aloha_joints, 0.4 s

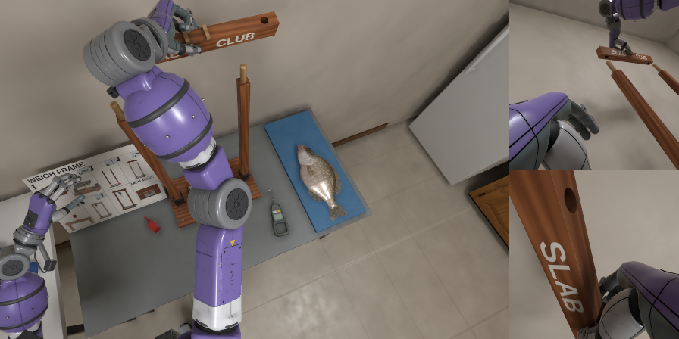R joints 120 27 -49 55 19 -97 -13, 581 -374 1522, 15 -69 -71, 98 -1 21, 24, tips 19 31 125, 24 70 125, 5 70 124, -10 41 66. L joints 32 19 -13 109 79 -35 -37, 523 31 1201, 57 -69 -44, -32 31 -90, 59, tips 15 -9 125, 23 -84 125, 7 -84 125, -10 -40 66. Torso joints 534. Base. Camera 106 -298 1946, 36 -18 -92, -38 -93 3
[0.561, 0.327, -0.219, 1.901, 1.371, -0.614, -0.647, 0.62, 0.015, -0.009, 0.125, 0.023, -0.084, 0.125, 0.007, -0.084, 0.125, -0.010, -0.040, 0.066, 2.086, 0.466, -0.856, 0.965, 0.329, -1.698, -0.230, 0.25, 0.019, 0.031, 0.125, 0.024, 0.070, 0.125, 0.005, 0.070, 0.124, -0.010, 0.041, 0.066, 0.534, 0.000, 0.000, 0.000]

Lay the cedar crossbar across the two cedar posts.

[0.561, 0.327, -0.220, 1.902, 1.369, -0.614, -0.645, 0.61, 0.016, -0.009, 0.124, 0.023, -0.084, 0.125, 0.007, -0.084, 0.125, -0.010, -0.040, 0.066, 2.071, 0.399, -0.944, 1.041, 0.379, -1.909, -0.251, 0.10, 0.019, 0.066, 0.110, 0.023, 0.053, 0.120, 0.005, 0.054, 0.118, -0.010, 0.041, 0.065, 0.534, 0.000, 0.000, 0.000]
